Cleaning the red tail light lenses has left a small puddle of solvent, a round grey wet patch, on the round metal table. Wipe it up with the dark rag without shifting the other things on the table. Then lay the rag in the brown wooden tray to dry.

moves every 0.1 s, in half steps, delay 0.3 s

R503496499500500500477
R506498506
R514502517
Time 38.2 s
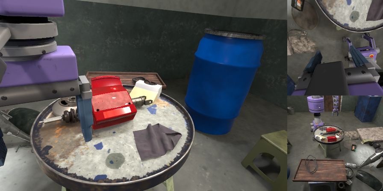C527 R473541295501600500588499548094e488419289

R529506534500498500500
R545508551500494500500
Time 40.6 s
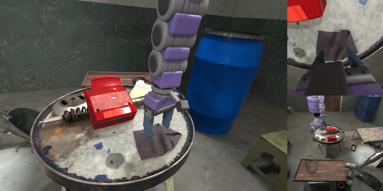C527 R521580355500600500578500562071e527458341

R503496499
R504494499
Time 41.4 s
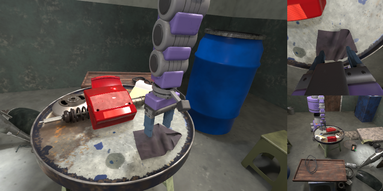C527 R522579354500600500578500562071e527457341

R503506499
R503508499
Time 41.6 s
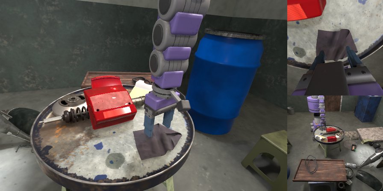C527 R522579354500600500578500562071e527457341

R503508499
R503508499
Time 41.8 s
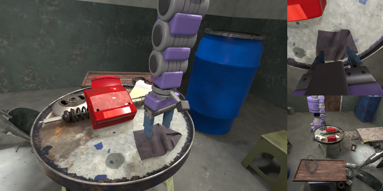C527 R521580354500600500578500562071e527458341

R503508499
R502506501
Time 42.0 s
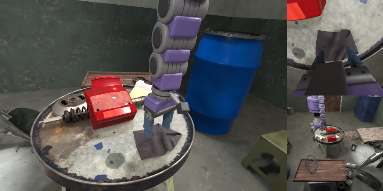C527 R521581354500600500578500562071e527459341

R500506500
R500506500
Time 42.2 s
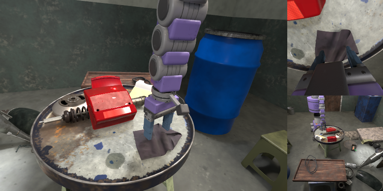C527 R522582354500600500578500562071e527460341

R501508498
R500508500
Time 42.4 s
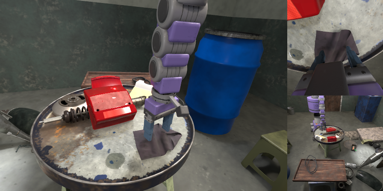C527 R522583354500600500579500562071e527461341

R502508501
R502506501500500500500
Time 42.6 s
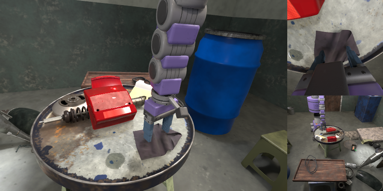C527 R522585354500600500578500562071e527462341

R502506501
R502508501
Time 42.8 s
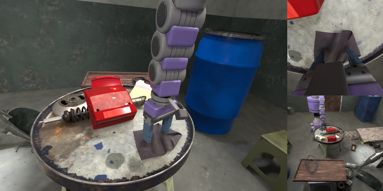C527 R521586354500600500578500562071e526464341

R502508501
R503508499
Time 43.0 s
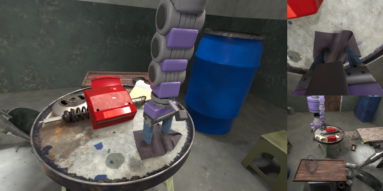C527 R521587354500600500578500562071e526465341

R501508498500500500497
R501498498500500500490
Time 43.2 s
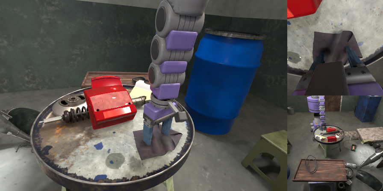C527 R522588354500600500579500562071e526466341

R501496498500500500505
R502498501499500502510
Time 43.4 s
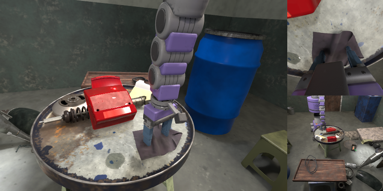C527 R522589354500600500579500562071e526467341

hold
hold
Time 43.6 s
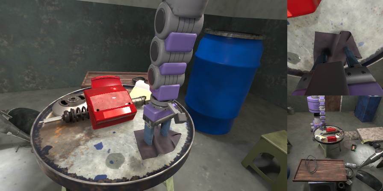C527 R521588354500600500579500562061e526467340

hold
R501498498500500500490
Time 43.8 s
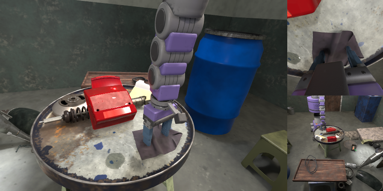C527 R522589354500600500579500562071e526467341

R501498498500500500490
R500498500500500500490
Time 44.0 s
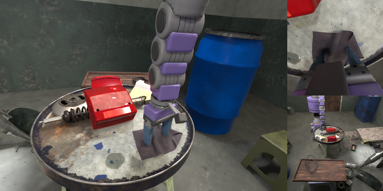C527 R522588354500600500579500562071e526467341

R500498500500500500490
R501498498500500500490
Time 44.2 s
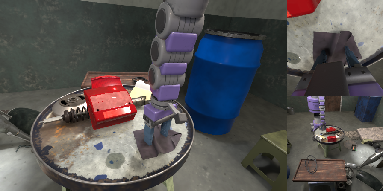C527 R522589354500600500579500562061e526467341

R503498499499500502490
R502498501499500502490
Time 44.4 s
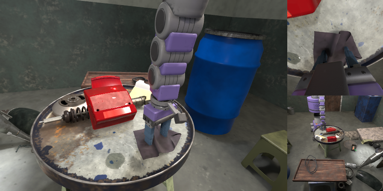C527 R521589354500600500579500562054e526467341

R502498501500500500490
R501498498500500500490
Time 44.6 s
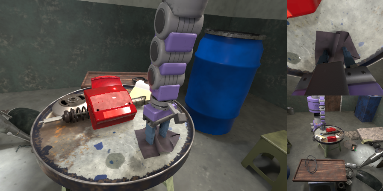C527 R521589354500600500579500562045e526467340

R501498498500500500490
R502498501500500500490
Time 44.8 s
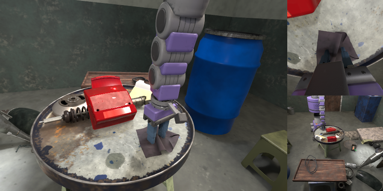C527 R522588354500600500579500562035e526467341

R500498500500500500490
R502498501500500500491
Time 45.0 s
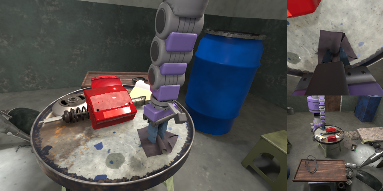C527 R522588354500600500579500562025e526467341

R502498501500500500495
R502498501499500502495
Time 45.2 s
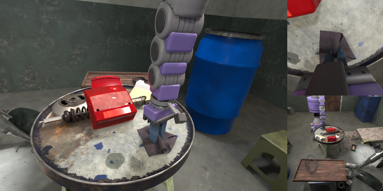C527 R522588354500600500579500562015e526467341

R501498498
hold
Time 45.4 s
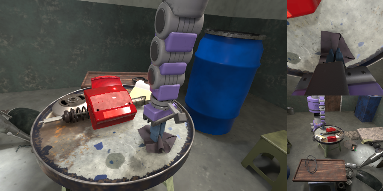C527 R522588354500600500579500562006e526467341

hold
hold
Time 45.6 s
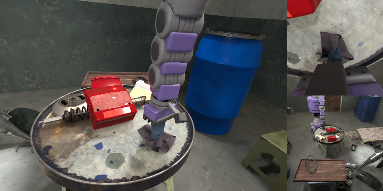C527 R522588354500600500579500562003e526467341

hold
hold
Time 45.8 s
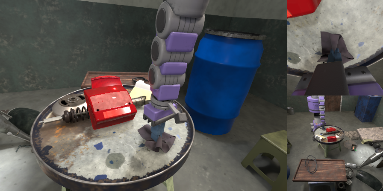C527 R521588354500600500579500562003e526466341

hold
hold
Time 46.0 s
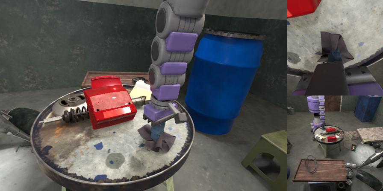C527 R521588354500600500579500562003e526466341

hold
hold
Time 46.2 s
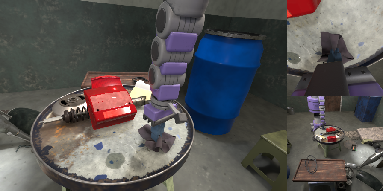C527 R521588354500600500579500562003e526466341

hold
hold
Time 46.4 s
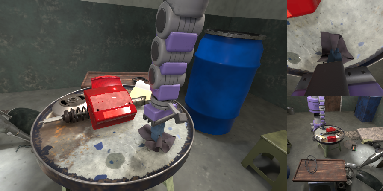C527 R521588354500600500579500562003e526466341

hold
hold
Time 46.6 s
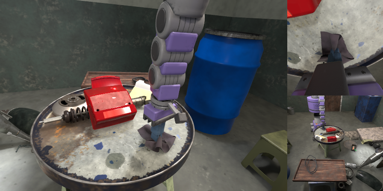C527 R521588354500600500579500562003e526466341

hold
hold
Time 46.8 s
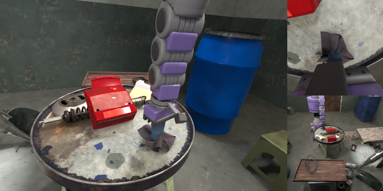C527 R521588354500600500579500562003e526466341

hold
hold
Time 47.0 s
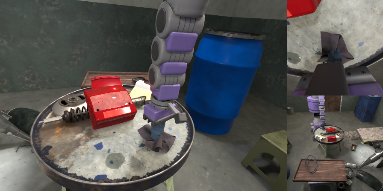C527 R521588354500600500579500562003e526466341

hold
hold
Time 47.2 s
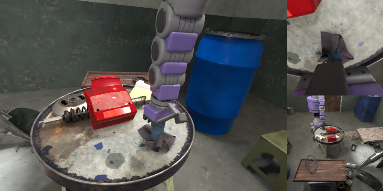C527 R521588354500600500579500562003e526466341

hold
hold
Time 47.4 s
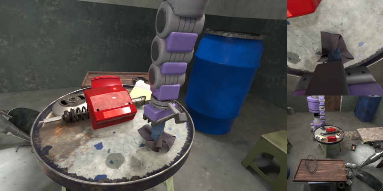C527 R521588354500600500579500562003e526466341

hold
hold
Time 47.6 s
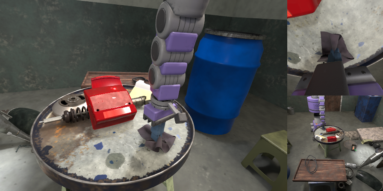C527 R521588354500600500579500562003e526466341

hold
hold
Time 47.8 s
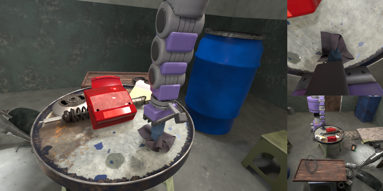C527 R521588354500600500579500562003e526466341

hold
hold
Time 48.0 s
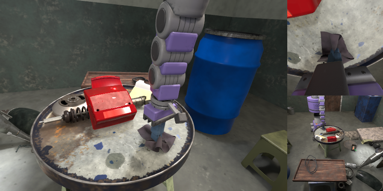C527 R521588354500600500579500562003e526466341

hold
hold
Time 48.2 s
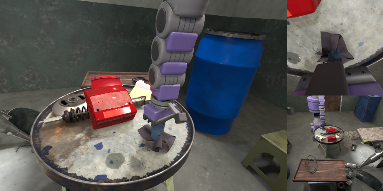C527 R521588354500600500579500562003e526466341

hold
hold
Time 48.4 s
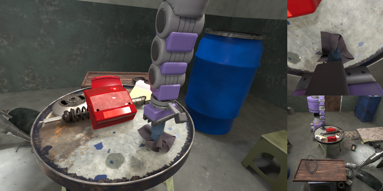C527 R521588354500600500579500562003e526466341

hold
hold
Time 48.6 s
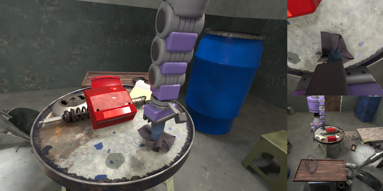C527 R521588354500600500579500562003e526466341

hold
hold
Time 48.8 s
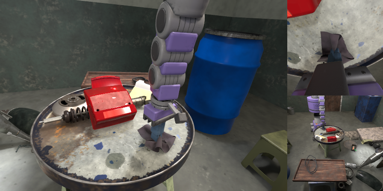C527 R521588354500600500579500562003e526466341

hold
hold
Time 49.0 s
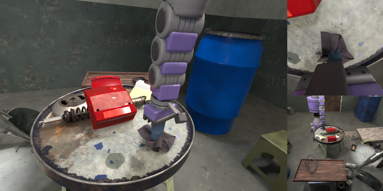C527 R521588354500600500579500562003e526466341

R493498496
R481498492501498498500
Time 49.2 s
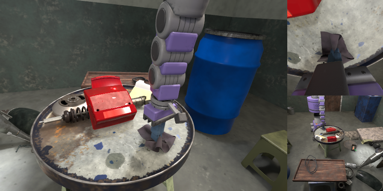C527 R521588354500600500579500562003e526466341

R463498484
R448498480500500500500
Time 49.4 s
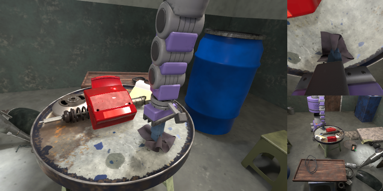C527 R521588354500600500579500562003e526466341

R437498474
R428498469
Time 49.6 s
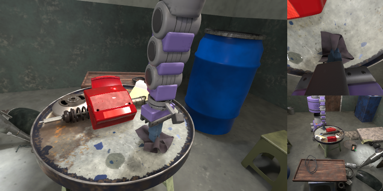C527 R519588353500600500578500562003e524467340

R427498467
R425498464
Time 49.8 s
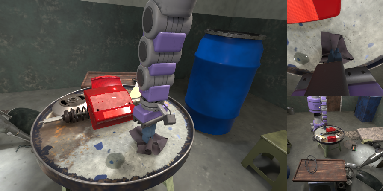C527 R512588351500600500578500562003e520467337

R425498464
R426498467
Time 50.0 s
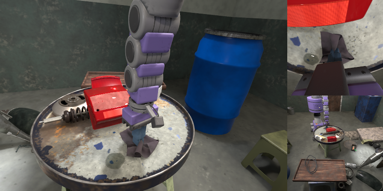C527 R504588347501600500578500562003e514467333

R429498466
R434498463
